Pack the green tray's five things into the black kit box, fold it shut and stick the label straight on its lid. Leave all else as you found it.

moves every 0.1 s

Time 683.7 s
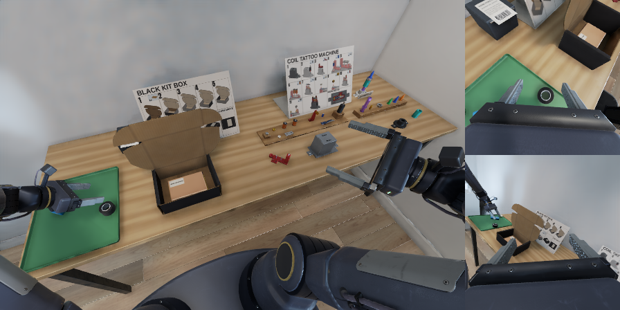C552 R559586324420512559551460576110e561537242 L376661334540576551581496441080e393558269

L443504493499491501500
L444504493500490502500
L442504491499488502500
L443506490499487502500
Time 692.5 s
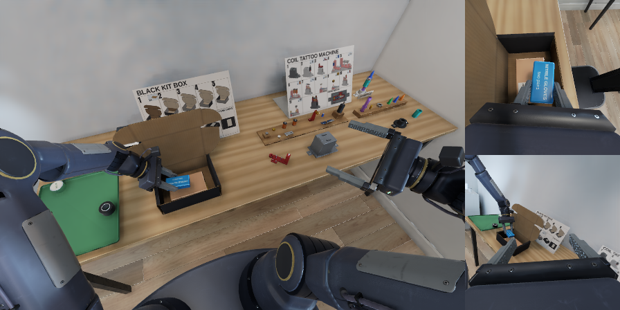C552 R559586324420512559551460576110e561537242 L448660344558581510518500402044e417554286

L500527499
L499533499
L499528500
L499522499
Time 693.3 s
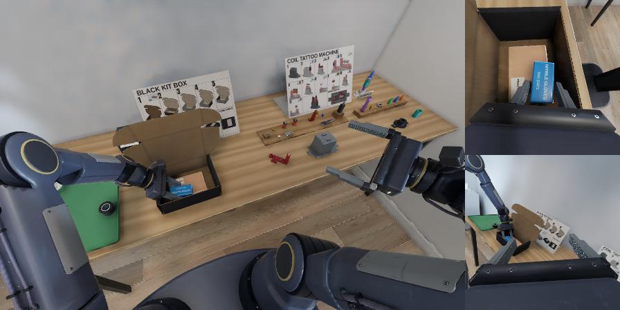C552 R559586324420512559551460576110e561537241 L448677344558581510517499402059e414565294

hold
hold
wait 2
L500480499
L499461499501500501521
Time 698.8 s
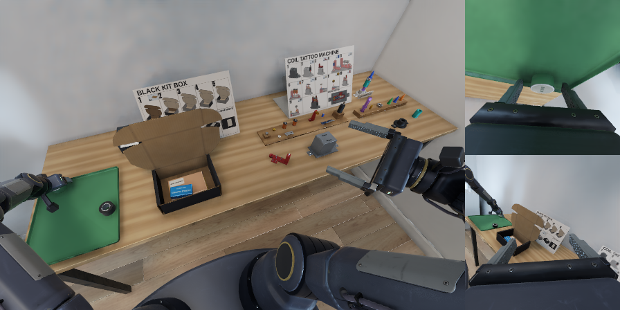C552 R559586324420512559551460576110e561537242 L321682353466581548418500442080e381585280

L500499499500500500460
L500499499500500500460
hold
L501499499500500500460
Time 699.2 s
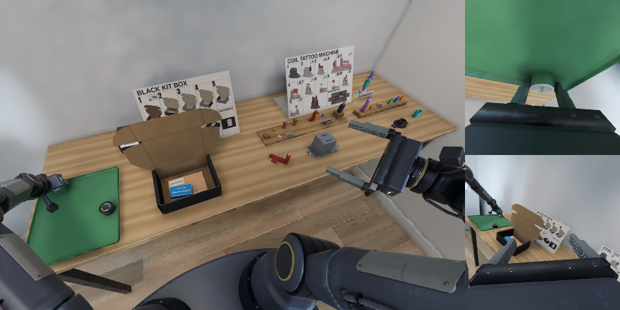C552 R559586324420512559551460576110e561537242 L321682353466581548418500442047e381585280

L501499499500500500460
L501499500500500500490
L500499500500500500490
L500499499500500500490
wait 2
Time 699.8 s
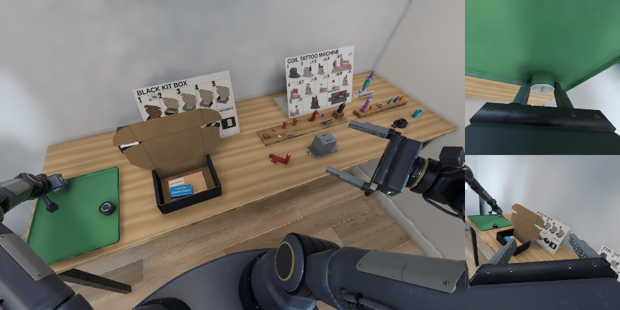C552 R559586324420512559551460576110e561537242 L321682353466581548418500442046e381585280

hold
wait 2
L501490500
L501482500
L501477500
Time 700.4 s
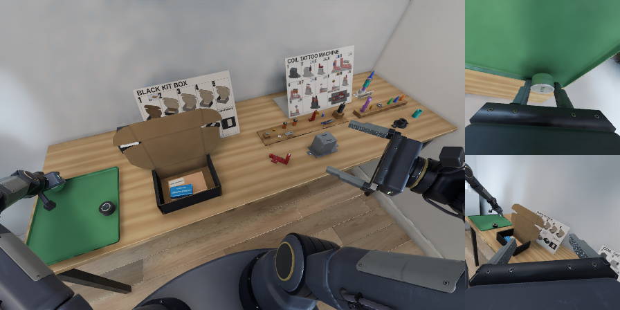C552 R559586324420512559551460576110e561537242 L321678353466581548419500442046e382582279

L501480499
L500487499
L500494499
hold
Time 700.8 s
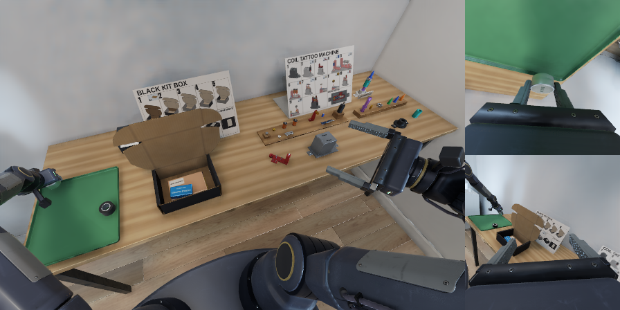C552 R559586324420512559551460576110e561537242 L321673353466581548418500442046e383579278

hold
L521488498500504497500
L541479496499508495500
L553477492499509495500
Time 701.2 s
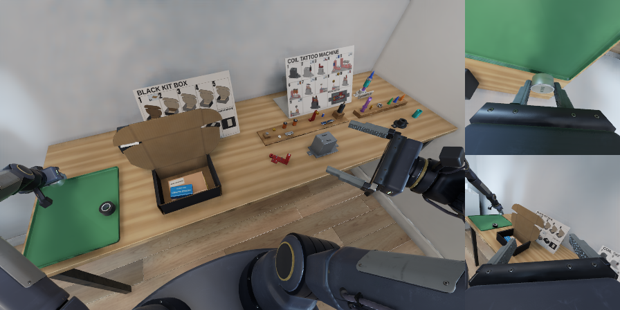C552 R559586324420512559551460576110e561537242 L332668352473582549415503448046e385573275

L557485490499508496500
L557489489499506497500
L556489489499506497500
L555488488499506498500
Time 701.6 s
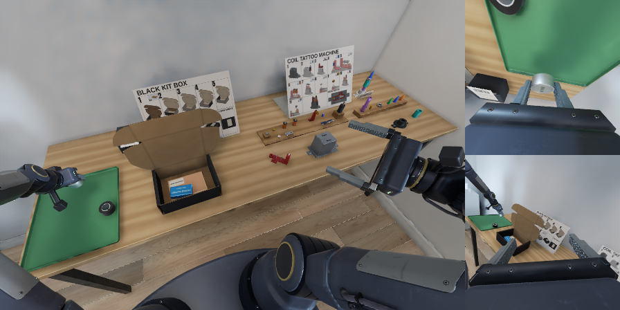C552 R559586325420512559551460576110e561537242 L355663348481584551410506456046e392560270

L556488488500506499500
L557488489500505499500
L556488491499505499500
L556488494499505500500
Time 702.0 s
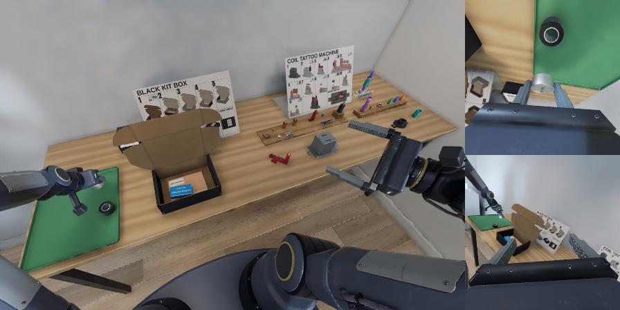C552 R559586325420512559551460576110e561537242 L379658344485584552407507463046e402549267

L557489496500505500500
L557491498500505500500
L557493501500506500500
L555495506501506501500
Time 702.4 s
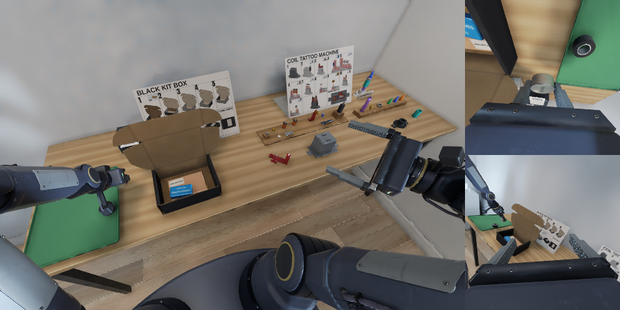C552 R559586325420512559551460576110e561537242 L403655344489584553405506470046e417542268

L556496509501505501500
L555498512501505501500
L556501515501506502500
L553504519501507502500
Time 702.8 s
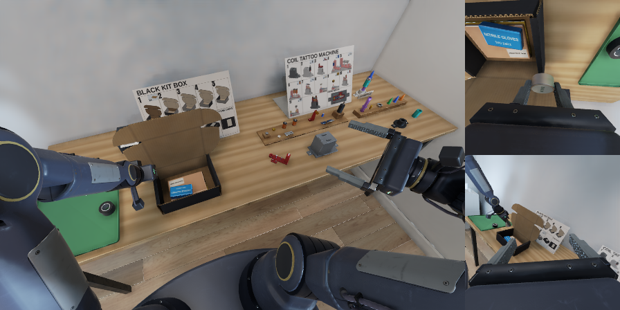C552 R559586325420512559551460576110e561537242 L426655350491583555402504478046e435541274

L552507522501507502500
L546512523502508503500
L540516522503510504500
L525511514503507503500
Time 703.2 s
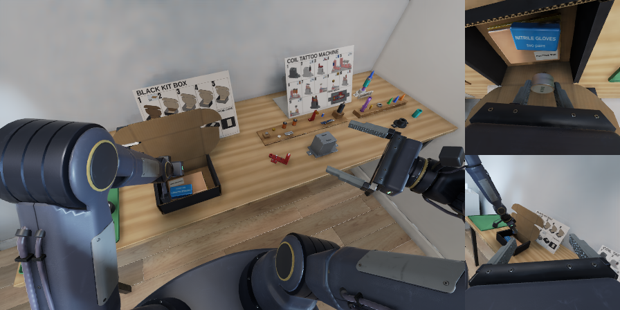C552 R559586324420512559551460576110e560537241 L445660359494581558400499490046e451546283

L509503504
hold
hold
hold
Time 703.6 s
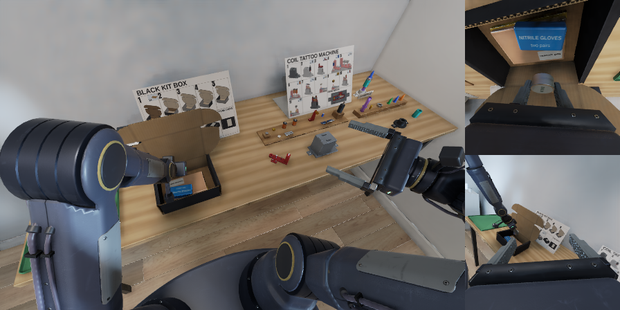C552 R559586324420512559551460576110e561537242 L446660360494581559400499491046e453547284

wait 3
L498499499
hold
hold
L499500499
hold
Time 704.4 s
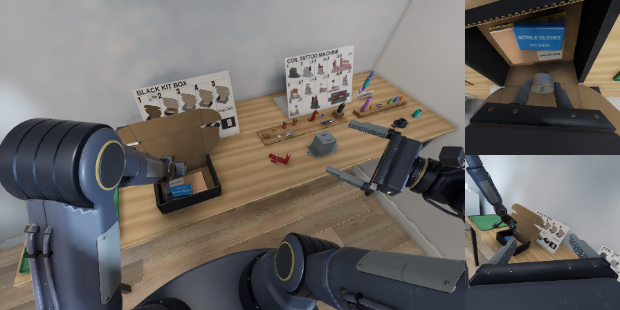C552 R559586324420512559551460576110e561537242 L445660360494581559400499491046e453547284

L499502499
L500513499
L500525499
L500531499
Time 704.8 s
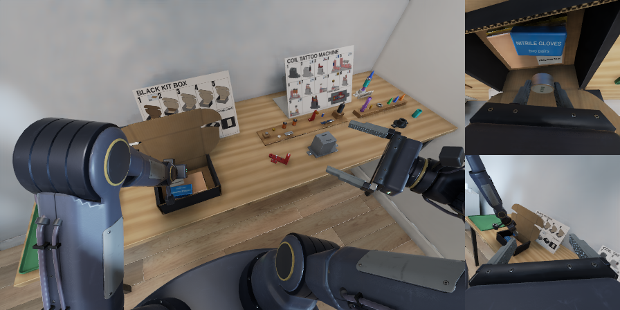C552 R559586324420512559551460576110e561537242 L445666360494581559400499491046e453550288

L500530499
L499523499
L500515499500500500516
L500508499
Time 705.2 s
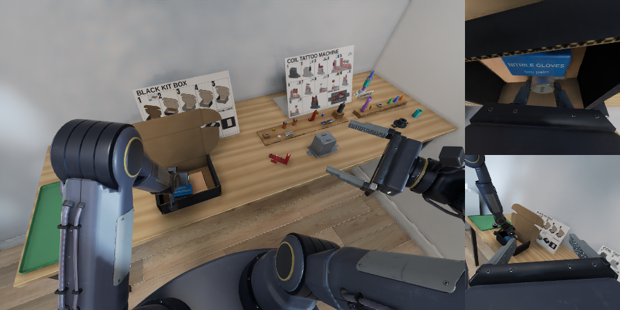C552 R559586324420512559551460576110e561537241 L445676360494581559400499491046e453557295

hold
hold
hold
hold
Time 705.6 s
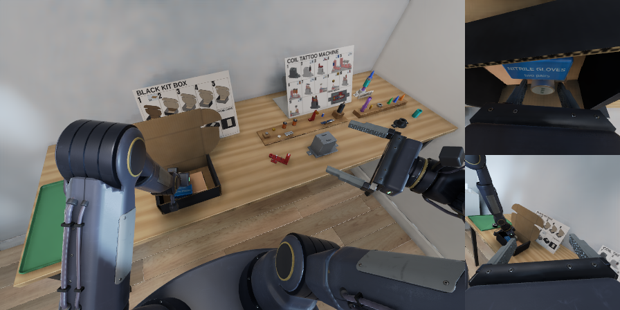C552 R559586324420512559551460576110e561537242 L445677360494581559400499491062e453558295

L499480499
L499462499500499499518
L498460497497496496500
L495469496494493493500
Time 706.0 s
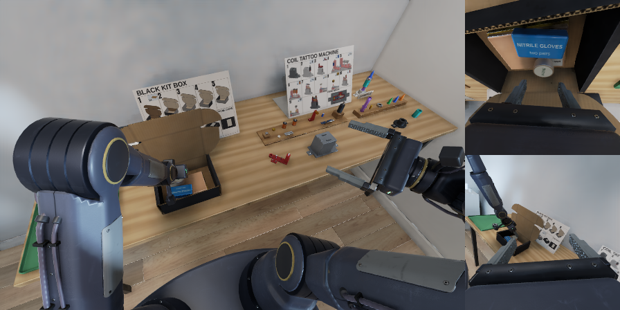C552 R559586325420512559551460576110e561537242 L445664360495583556401503487072e452550288

L488474495493491491500
L484475493492489489500
L481476491492488487500
L479477490492487487500
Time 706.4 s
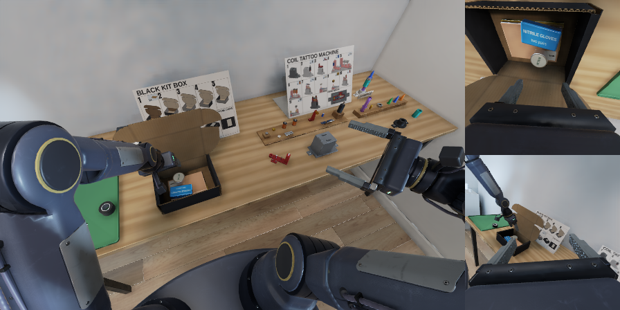C552 R559586324420512559551460576110e561537242 L438654357501589546406517470080e443543279

L478480488493487488500
L478482487493488488500e482493486
L478486486493488487500
L478489486494487487500
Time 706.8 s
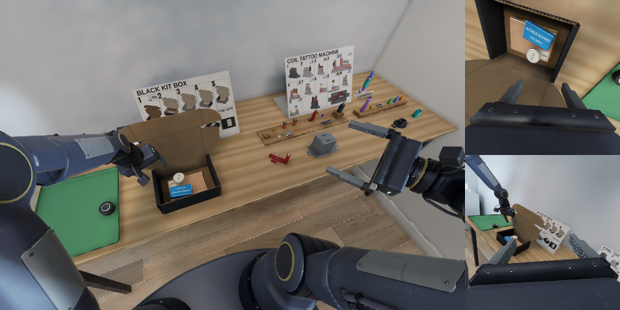C552 R559586324420512559551460576110e561537242 L429647352510592538417529451080e434540273

L478493485494486487500
L479496484494486487500
L479500484494487488500
L479502485495487488500
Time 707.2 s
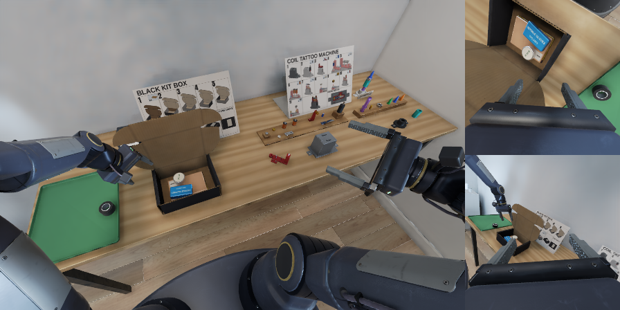C552 R559586324420512559551460576110e561537242 L420646345520592533435537434080e426540270

L479505485495486488500
L478506485494485488500
L477508485494485488500
L477510485495486488500
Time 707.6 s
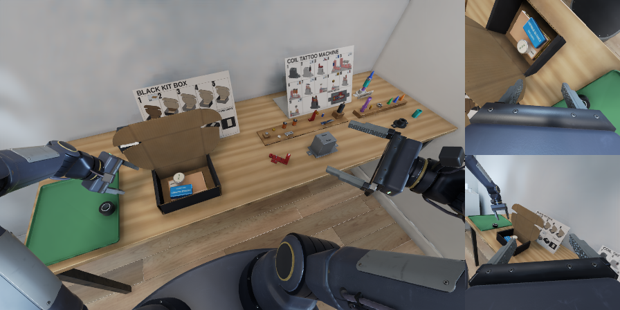C552 R559586324420512559551460576110e561537242 L411649339529590531458541419080e419542270

L477511485495486489500
L477512486494486489500
L476513487494486489500
L476513488495486489500
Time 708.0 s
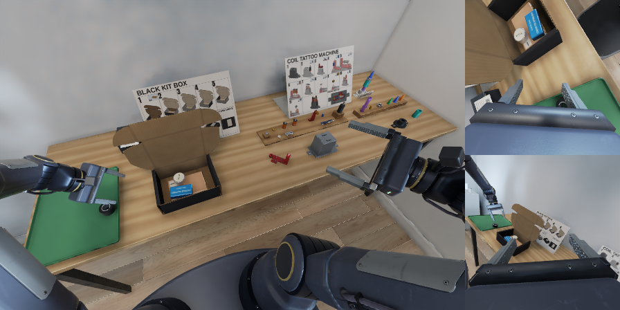C552 R559586324420512559551460576110e561537242 L401655334538587530483539409080e411546271

L476513488495485489500
L477513489494485489500
L477512490494486489500
L476513490494486489500e484518510
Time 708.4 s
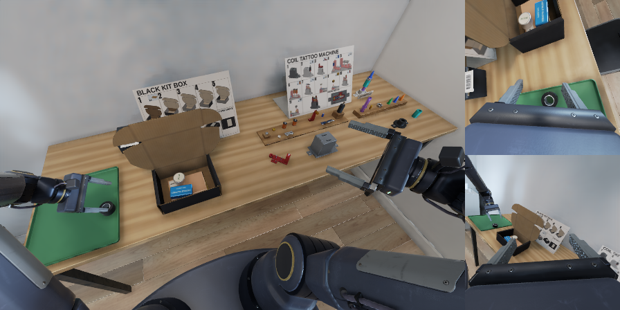C552 R559586324420512559551460576110e561537242 L391660330545583532509531405080e404553274

L478512492494486489500
L479512493494485490500
L481510493494485490500
L484509494494485490500
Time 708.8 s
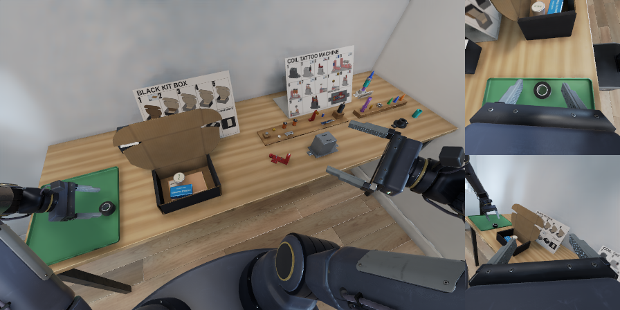C552 R559586324420512559551460576110e561537242 L382665327551579535533520408080e397560277

L486508496493485489500
L489506497493486489500
L492505498493486490500
L495504499494486491500
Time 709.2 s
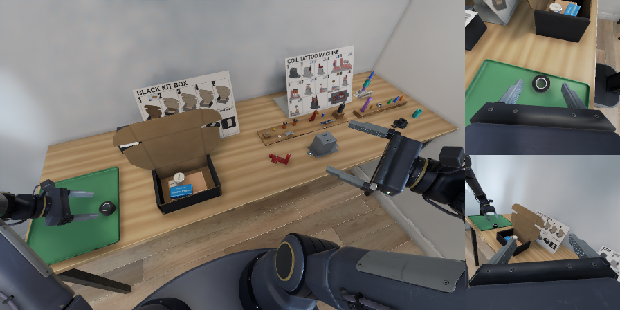C552 R559586324420512559551460576110e561537242 L378668326555575538554503416080e393566279

L497502499496491494500
L499500499
hold
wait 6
L501499499
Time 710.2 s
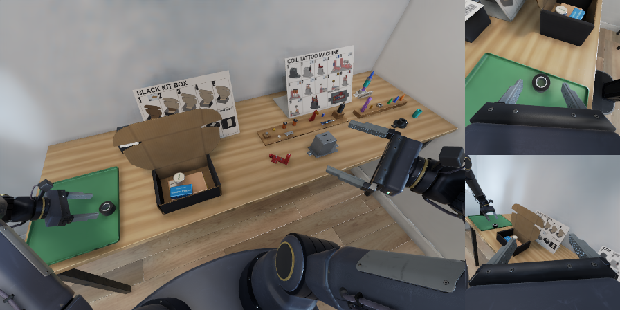C552 R559586324420512559551460576110e561537242 L377669326555573539558499419080e392567279

L502499499
hold
hold
hold
L505510503
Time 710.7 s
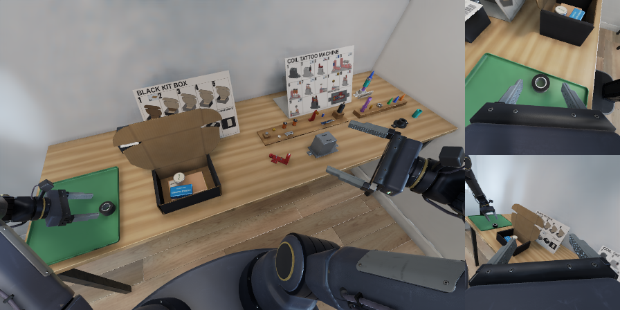C552 R559586324420512559551460576110e561537242 L378668326555573539558500419080e392567279

L510520507
L512525509
L511524508
L507520505
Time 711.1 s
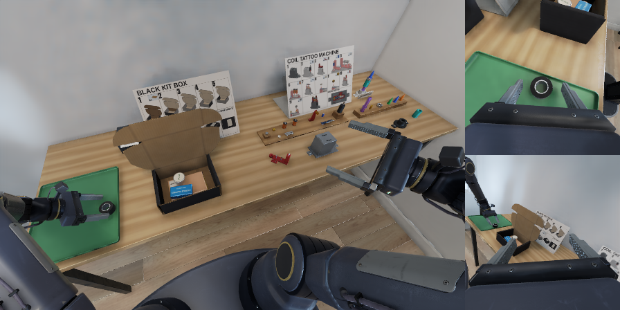C552 R559586324420512559551460576110e561537242 L382678330556573539558499419080e391573283

L504515502
L502509500
hold
hold
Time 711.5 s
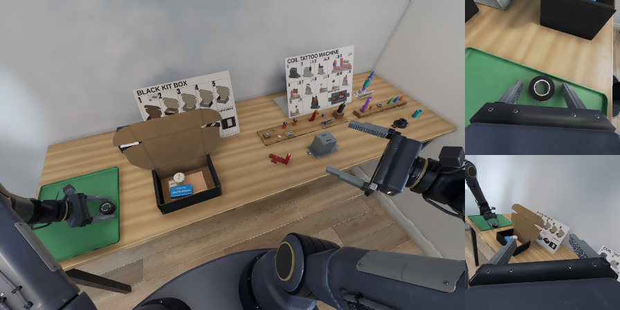C552 R559586324420512559551460576110e561537242 L383683330555573539558500419080e390576284

L500499499500500500460
L500499499500500500460
L501499499500500500460
hold
L501499500501500500460
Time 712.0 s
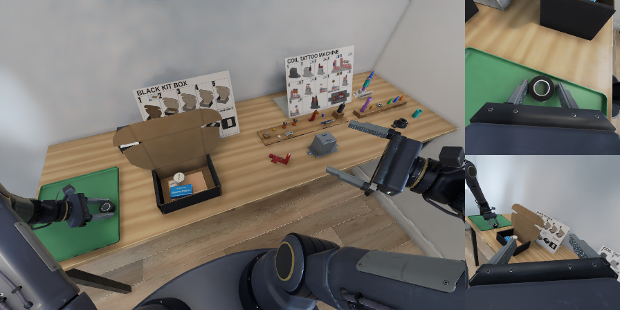C552 R559586324420512559551460576110e561537242 L383683330556573539558499419053e390576284

L500499500501500500460
L500499499500500500460
L500499499500500500490
L500499499500500500490
L500499499500500500490
hold
